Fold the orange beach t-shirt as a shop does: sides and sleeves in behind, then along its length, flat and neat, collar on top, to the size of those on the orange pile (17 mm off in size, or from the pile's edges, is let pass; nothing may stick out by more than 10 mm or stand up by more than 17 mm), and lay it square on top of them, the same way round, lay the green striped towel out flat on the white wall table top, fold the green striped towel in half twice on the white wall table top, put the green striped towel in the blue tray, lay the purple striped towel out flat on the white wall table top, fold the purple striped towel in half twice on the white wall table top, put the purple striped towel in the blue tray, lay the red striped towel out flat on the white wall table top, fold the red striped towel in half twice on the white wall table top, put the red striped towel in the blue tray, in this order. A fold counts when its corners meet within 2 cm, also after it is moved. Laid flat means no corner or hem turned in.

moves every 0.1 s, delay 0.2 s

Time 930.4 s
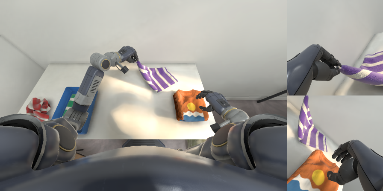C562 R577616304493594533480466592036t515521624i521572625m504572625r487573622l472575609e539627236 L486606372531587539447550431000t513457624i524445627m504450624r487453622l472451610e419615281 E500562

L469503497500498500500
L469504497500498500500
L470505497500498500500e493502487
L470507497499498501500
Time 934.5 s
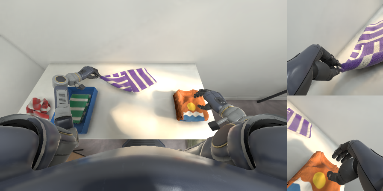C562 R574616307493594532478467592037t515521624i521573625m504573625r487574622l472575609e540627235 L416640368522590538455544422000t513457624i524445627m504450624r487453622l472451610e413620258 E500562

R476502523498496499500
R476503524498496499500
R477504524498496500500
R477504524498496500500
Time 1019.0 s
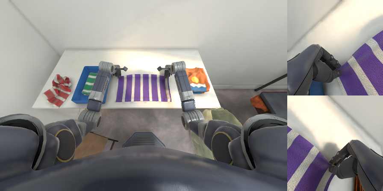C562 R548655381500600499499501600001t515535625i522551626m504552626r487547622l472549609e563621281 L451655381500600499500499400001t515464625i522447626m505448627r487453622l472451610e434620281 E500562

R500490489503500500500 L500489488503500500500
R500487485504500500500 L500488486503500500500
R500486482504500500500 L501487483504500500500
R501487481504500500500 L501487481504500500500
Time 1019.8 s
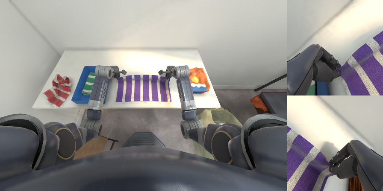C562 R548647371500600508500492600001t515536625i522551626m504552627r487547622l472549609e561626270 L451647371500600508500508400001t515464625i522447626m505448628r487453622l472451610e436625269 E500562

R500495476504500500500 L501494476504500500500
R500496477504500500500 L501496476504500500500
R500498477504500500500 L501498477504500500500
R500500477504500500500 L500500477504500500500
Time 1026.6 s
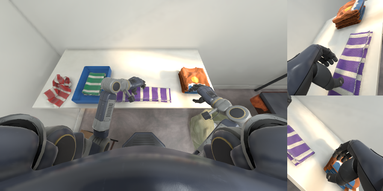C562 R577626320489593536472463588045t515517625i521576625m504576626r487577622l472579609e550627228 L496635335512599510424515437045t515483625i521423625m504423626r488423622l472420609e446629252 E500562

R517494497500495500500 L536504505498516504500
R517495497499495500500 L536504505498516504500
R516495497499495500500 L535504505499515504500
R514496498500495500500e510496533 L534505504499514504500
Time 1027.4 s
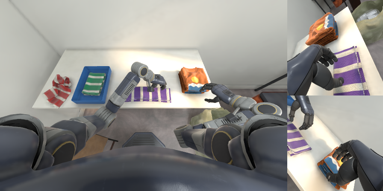C562 R591622318483592534459462583044t515517625i521576625m504576626r487577622l472579609e553628263 L527640339501600500402501478045t515483625i521423625m504423626r488423622l472420609e451620284 E500562

R509498498500497500500e518500494 L531517501500510504500
R508498498500497500500e515500495 L528517501500509504500
R507499498500498500500e512499496 L524515501500507503500
R504499498e508499497 L518512500501505502500
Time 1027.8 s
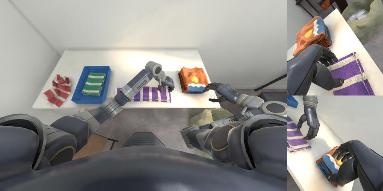C562 R596621318481593533456462581044t515517625i521576625m504576626r487577622l472579609e561628263 L541647340494600499400493494045t515483625i521423625m504423626r488423622l472420609e460613293 E500562

R502499499500499499500e505499499 L512509499501504501500
R501499499 L506505499
hold
hold
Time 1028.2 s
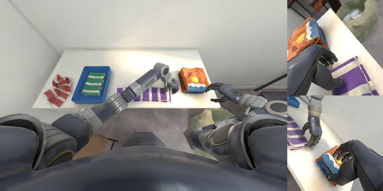C562 R598621318481593532453463580044t515517625i521576625m504576626r487577622l472579609e565627261 L548652341490599500401490501045t515483625i521423625m504423626r488423622l472420609e467608297 E500562

hold
hold
hold
R498499499 L498499499
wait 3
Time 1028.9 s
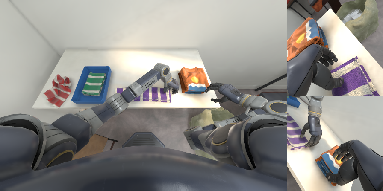C562 R598621318481593532454463580044t515517625i521576625m504576626r487577622l472579609e565627262 L549653341490600500400490501045t515483625i521423625m504423626r488423622l472420609e467608297 E500562

L499501499
L499503499
L499506498
L499508498
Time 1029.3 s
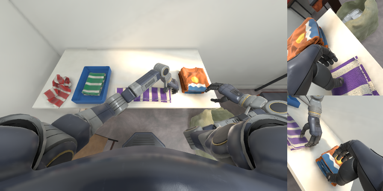C562 R598621318481593532454463580044t515517625i521576625m504576626r487577622l472579609e565627261 L548653341490600500400490501045t515483625i521423625m504423626r488423622l472420609e467608297 E500562

L499510498
L499511498
L499511498
L499509498
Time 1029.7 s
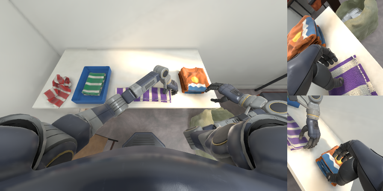C562 R598621318481593532454463580044t515517625i521576625m504576626r487577622l472579609e565627261 L548657340490600500400490501045t515483625i521423625m504423626r488423622l472420609e467609296 E500562

L499507498
L499504499
L499502499
R499499499 L499501499
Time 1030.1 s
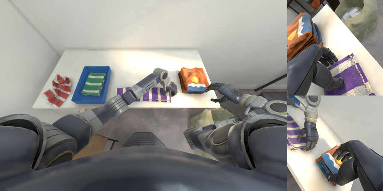C562 R598621318481593532454463580044t515517625i521576625m504576626r487577622l472579609e565627261 L548661340490600500400490501045t515484625i521423625m504423626r488423622l472420609e467610295 E500562

hold
Lt501500500i500499500m500499500
R499499499 Lt501495500i500504500m500504500r500504500l500505500
L498500499i500505500m500505500r500505500l500506500
L496500499t500495500m500505500r500505500l500506500
L495500499t500495500i500505500m500505500r500505500l500506500
L496500499t500495500i500504500m500505500r500505500l500505500
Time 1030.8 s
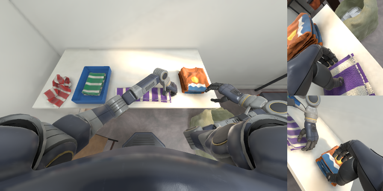C562 R598621318481593532454463580044t515517625i521576625m504576626r487577622l472579609e565627262 L548661340491600500400491501040t515482625i521426625m504426625r488426622l472424609e468610295 E500562

L496500499t500495500i500505500m500505500r500505500l500505500
L496500499t500495500i500505500m500505500r500505500l500505500
L496501499t500495500i500505500m500505500r500505500l500505500
L496501499t500494500i500505500m500506500r500505500l500505500
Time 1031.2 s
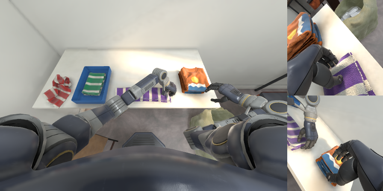C562 R598621318481593532454463580044t515517625i521576625m504576626r487577622l472579609e565627262 L547661340490600500400490501029t515476625i521432625m504432625r488432622l472431609e467610295 E500562

L496500499t500494500i500505500m500506500r500506500l500505500
L496500499t500494500i500505500m500506500r500506500l500505500
L496501499t500493500i500505500m500506500r500506500l501505500
L495501500t500493500i500506500m500506500r500506500l501505500
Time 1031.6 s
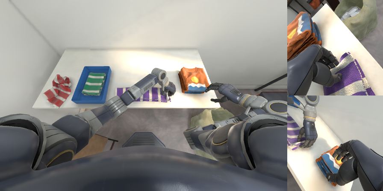C562 R598621318481593532454463580044t515517625i521576625m504576626r487577622l472579609e565627262 L546661340490600500400490501018t515471625i521438625m504439626r488439622l472438609e466611294 E500562

L495501500t501492499i500506500m500507499r500506500l500505500
L495501499t501496499i500508500m500508499r500506500l500505500
L495502499i500509499m500503499r500506499l500505500
L495502499i500510497m501502498r500505499l500505500
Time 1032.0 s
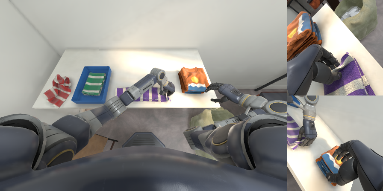C562 R598621318481593532454463580044t515517625i521576625m504576626r487577622l472579609e565627262 L545661340491600500400490501011t514468626i521442627m504444627r488446622l472444609e465611294 E500562

Lt501488497i499507497m501505497
Lt502481495i499508497m501507497
Lt503474492i499510496m500508497
Lt503474492
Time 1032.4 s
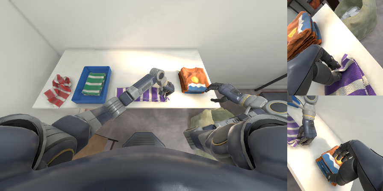C562 R598621318481593532454463580044t515517625i521576625m504576626r487577622l472579609e565627262 L544661340491600500400491501009t514471626i521449626m504446626r488452622l472450609e464612294 E500562

Li499509496
Lt504474492m501507497
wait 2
Li499510496
L498501500
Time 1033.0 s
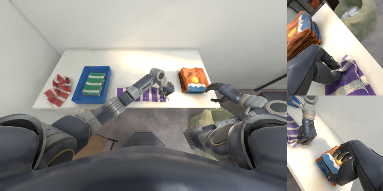C562 R598621318481593532454463580044t515517625i521576625m504576626r487577622l472579609e565627262 L543661340490600500400490501005t513469626i521450625m504448626r488452622l472451609e464612294 E500562

L497499500
L496496500m501508497
L495494499500500499500
L495491499
L494489499500500499500t504474492m500508496
L494488500500500499500
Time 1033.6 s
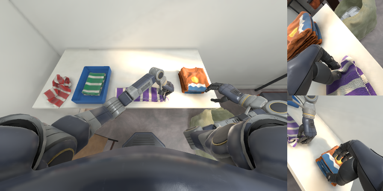C562 R598621318481593532454463580044t515517625i521576625m504576626r487577622l472579609e565627262 L542659340491600500400491501005t513469626i521450625m504448627r488452622l472451609e463612293 E500562

L495490499500500499500
L496491499500500499500
L497493499i499510496
L497496499
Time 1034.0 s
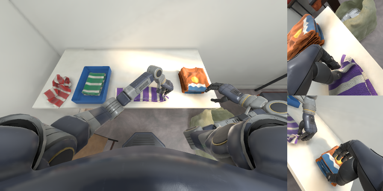C562 R598621317481593532454463580044t515517625i521576625m504576626r487577622l472579609e565627262 L540655340492600500400492501004t513469626i521450625m504448627r488452622l472451609e461613293 E500562

Lm501509496
Lt503474491
hold
hold
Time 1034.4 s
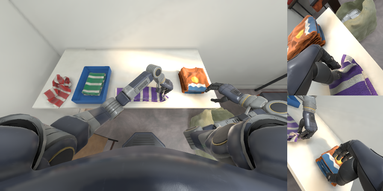C562 R598621317481593532454463580044t515517625i521576625m504576626r487577622l472579609e565627261 L539653340492600500400492501004t514469626i522451625m504448627r488452622l472451609e461613293 E500562

L497496499500500499500e496499503
L495492499
L491488499500499498500
L489485499500499498500
L486483499500499498500
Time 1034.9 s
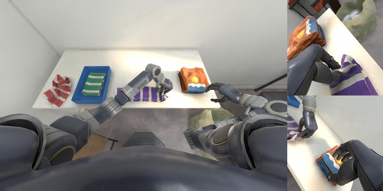C562 R598621317481593532454463580044t515517625i521576625m504576626r487577622l472579609e565627262 L539652340493600500400493501004t514469626i522451625m505448627r488452622l472451609e459613294 E500562

L485482499500500497500
L484483499500500497500
L483484499500500497500
L482485499500500497500
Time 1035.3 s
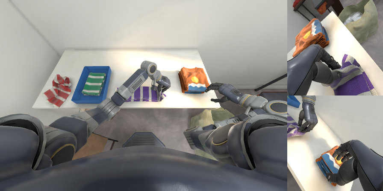C562 R598621317481593532454463580044t515517625i521576625m504576626r487577622l472579609e565627262 L533645340497600500400497500004t514469626i522450625m505447627r488452622l472451609e455614292 E500562

L481486499500500497500
L480486499499500498500
L480487499499500498500
L479488499500500497500
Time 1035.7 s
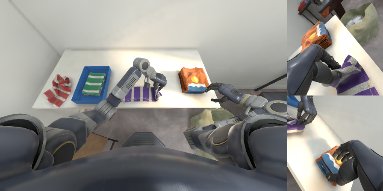C562 R598621317481593532454463580044t515517625i521576625m504576626r487577622l472579609e565627262 L526638340502600501400502500004t514468626i522450625m505447627r488452622l472451609e451616290 E500562

L478489499500500497500
L477491499500500497500
L478493499500500497500
L478496499500500497500
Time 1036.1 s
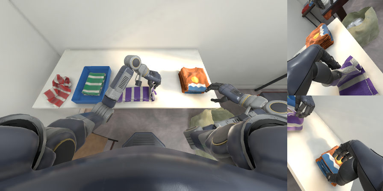C562 R598621317481593532454463580044t515517625i521576625m504576626r487577622l472579609e565627262 L517633340506600500400506500004t514468626i522450625m505447627r488452622l472451609e448618288 E500562

L477498499500500497500
L476499499
L476499500500500498500
L476500499500500497500
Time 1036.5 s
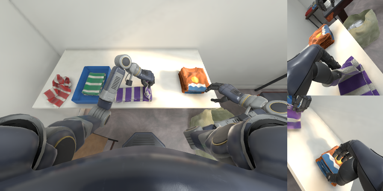C562 R598621317481593532454463580044t515517625i521576625m504576626r487577622l472579609e565627262 L508631340510599500401510500004t514468626i522450625m505447627r488452622l472451609e444620285 E500562

L476500499500500497500
L476499499500500497500
L477499499499500497500
L477500499500500497500
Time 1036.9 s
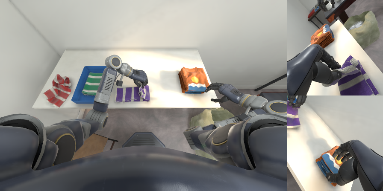C562 R598621317481593532454463580044t515517625i521576625m504576626r487577622l472579609e565627262 L498631340514599501401514500004t514468626i522450625m505447627r488452622l472451609e441621281 E500562

L477502500500500497500
L477504500500500497500
L477506499500500497500
L478507499500500497500
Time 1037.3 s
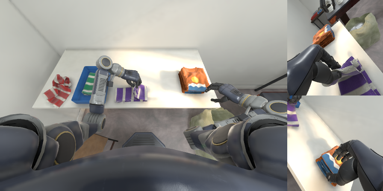C562 R598621318481593532454463580044t515517625i521576625m504576626r487577622l472579609e565627262 L488632340519598500402519499004t514468626i522450625m505447627r488452622l472451609e439622278 E500562

L478509499500501497500
L478511499500501496500
L479511499500500496500
L480511499500500497500
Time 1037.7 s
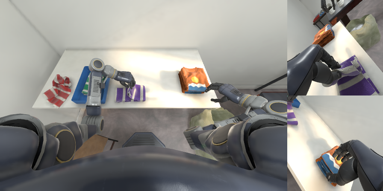C562 R598621318481593532454463580044t515517625i521576625m504576626r487577622l472579609e565627262 L479635340523597500403523500004t514468626i522450625m505447627r488452622l472451609e437623275 E500562

L481512499500500497500
L482513499500500497500
L483514499500500497500
L485515499500500497500
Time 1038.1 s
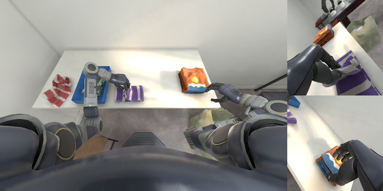C562 R598621318481593532454463580044t515517625i521576625m504576626r487577622l472579609e565627262 L470640340529596500404529500004t514468626i522450625m505447628r488452622l472451609e436624273 E500562

L487514499500500498500
L490511499500500499500
L493507499500500499500
L496503499
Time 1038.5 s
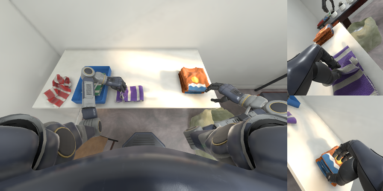C562 R598621318481593532454463580044t515517625i521576625m504576626r487577622l472579609e566627262 L464647340533594500406533500004t514468626i522450626m505447628r488452622l472451609e435624272 E500562

hold
L500500499
hold
hold
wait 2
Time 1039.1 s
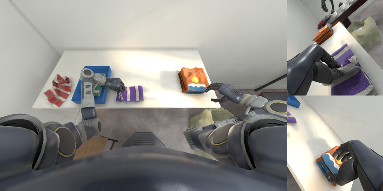C562 R598621318481593532454463580044t515517625i521576625m504576626r487577622l472579609e565627262 L462649340534594500406534500004t514467626i522450626m505447628r488452622l472451609e434624271 E500562

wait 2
L499501499500500499500
L497503499
L495504499500500499500
L493506499500500499500
L492507499500500499500
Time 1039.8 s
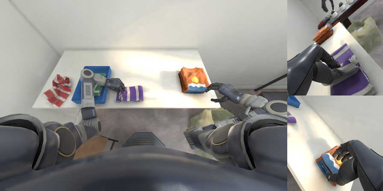C562 R598621318481593532454463580044t515517625i521576625m504576626r487577622l472579609e565627262 L461650340535594500406535500004t514467626i522450626m505447628r488452622l472451609e434624271 E500562

L491508499500500499500
L492507499500500499500
L493506499500500499500
L494505499500500499500
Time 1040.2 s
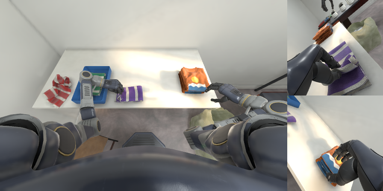C562 R598621318481593532454463580044t515517625i521576625m504576626r487577622l472579609e566627262 L458653340536593500407536500004t514467626i522450626m505447628r488452622l472451609e434624271 E500562

L496504499
hold
L499500499
hold
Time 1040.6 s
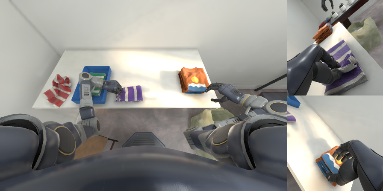C562 R598621318481593532453463580044t515517625i521576625m504576626r487577622l472579609e566627262 L456655340537593500407537500004t514468626i522450626m505447628r488452622l472451609e433624272 E500562

hold
Lt503475492m500509495r500501500
L500499499t502485495i498501499m499502497r499494501l498493501
Lt502502498i499487501m499487498r499483501l497482502
L499499499t502515499i500477501m500480500r499474500l500472500
L499498499500500501500t502518499i500476498m501479499r500481499l502479499
Lr501491499
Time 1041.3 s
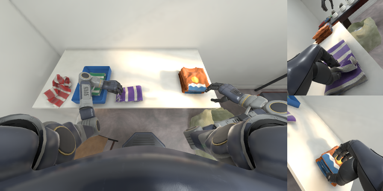C562 R598621318481593532454463580044t515517625i521576625m504576626r487577622l472579609e566627262 L456655340537593500407537500013t514468624i521442627m503439626r486440623l469438611e433624272 E500562

Lt500505500i499494499m500495499r501494499l501496499
L500499499
L500499499500500501500i500501500
L499498499t500499500
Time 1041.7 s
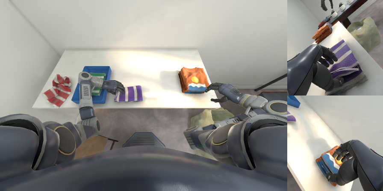C562 R598621318481593532454463580044t515517625i521576625m504576626r487577622l472579609e566627262 L456655340536593500407536500047t515485624i521422625m504422625r487424622l472421609e433624272 E500562

hold
hold
L500499500501500501500
L500498500
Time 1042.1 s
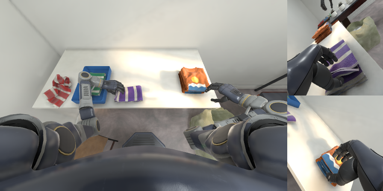C562 R598621318481593532454463580044t515517625i521576625m504576626r487577622l472579609e566627262 L455654340535594500406535500046t515484624i521423625m504422625r487422621l472421609e433624272 E500562

hold
hold
hold
L498501498500499501500
L497502497500498503500
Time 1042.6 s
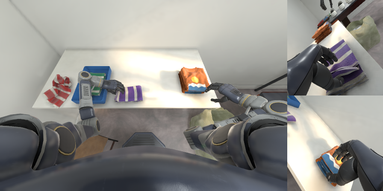C562 R598621318481593532454463580044t515517625i521576625m504576626r487577622l472579609e566627262 L455654340534594500406534500046t515484624i521423625m504422625r487422621l472421609e433624272 E500562

L497502496500498505500
L496502495500498506500
L495502494500498508500
L494500495499499509500
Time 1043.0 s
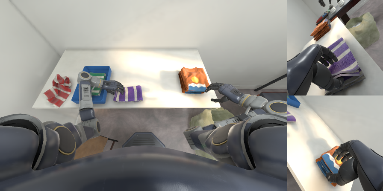C562 R598621318481593532453463580044t515517625i521576625m504576626r487577622l472579609e566627262 L454655339529596501404529498046t515484624i521423625m504422625r487422621l472421609e433624270 E500562

L494500495499500510500
L494500495500500510500
L494500495500500510500
L493499495500500511500
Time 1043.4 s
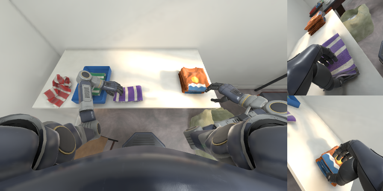C562 R598621318481593532454463580044t515517625i521576625m504576626r487577622l472579609e566627262 L451656337515599501401515496046t515484624i521423625m504422625r487422621l472421609e434625268 E500562

L493498495499500511500
L494498495499500510500
L494498496500500510500
L494499495500500511500
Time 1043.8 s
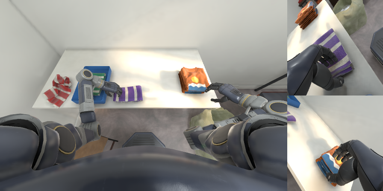C562 R598621318481593532453463580044t515517625i521576625m504576626r487577622l472579609e566627262 L448655335499600500400499496046t515484624i521423625m504422625r487422621l472421609e434626267 E500562

L494499495500500511500
L494499495499500510500
L495500496499500509500
L495500497500500508500
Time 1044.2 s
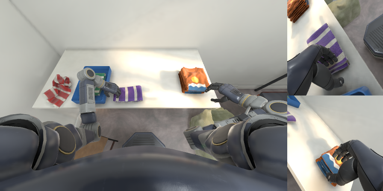C562 R598621318481593532454463580044t515517625i521576625m504576626r487577622l472579609e565627262 L444655334483599500402483496046t515484624i521423625m504422625r487422621l472421609e435626266 E500562

L496500497500500507500
L497500498500500505500
hold
hold
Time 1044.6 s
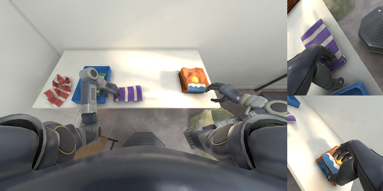C562 R598621318481593532454463580044t515517625i521576625m504576626r487577622l472579609e565627262 L442655332472596499404472496046t515484624i521423625m504422626r487422621l472421609e435626266 E500562

L500496499t500504500i500495500m500496500r500496500l501495500
L501492500500500499500t500513500i500485500m500486499r500487500l500487499
L503488501500500497500t500516500i500482500m500483499r500484500l500485498
L504486501500500496500t500512500i500489500m500489500
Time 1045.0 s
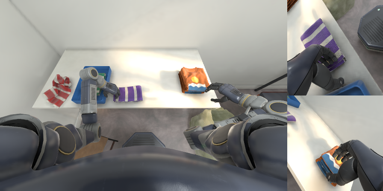C562 R598621318481593532454463580044t515517625i521576625m504576626r487577622l472579609e565627262 L442654332471596499404471496051t515486624i521420625m504420626r487419621l472417609e435626266 E500562

L506487502500500496500
L509488503500500495500
L512489504501500494500
L514490505501500494500
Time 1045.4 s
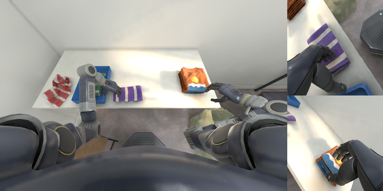C562 R598621318481593532454463580044t515517625i521576625m504576626r487577622l472579609e566627262 L445649334477597499403477496080t515500624i521405625m504406625r487405621l472406607e434625269 E500562

L516492505500499494500
L517494505500499494500
L518496505500499495500
L517498505501499495500
